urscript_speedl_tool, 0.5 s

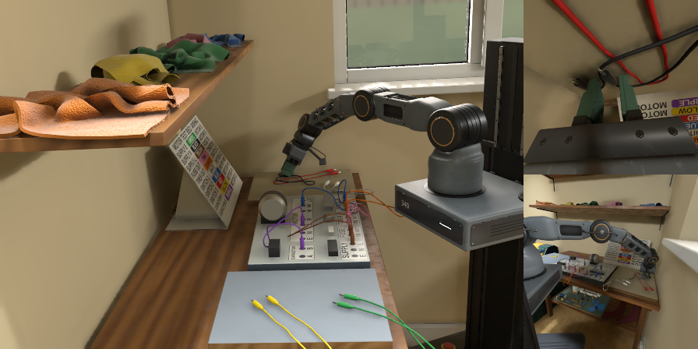R 51 632 1989, -50 87 2, -5 -1 -100, 24. Base. Camera 676, -2 31 95, 100 6 0

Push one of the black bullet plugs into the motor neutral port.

speedl(in_tool([0.000, 0.000, 0.001, 0.00, 0.00, 0.00]), a=5)
rq_move(255)
set_base([0.000, 0.000, 0.000])
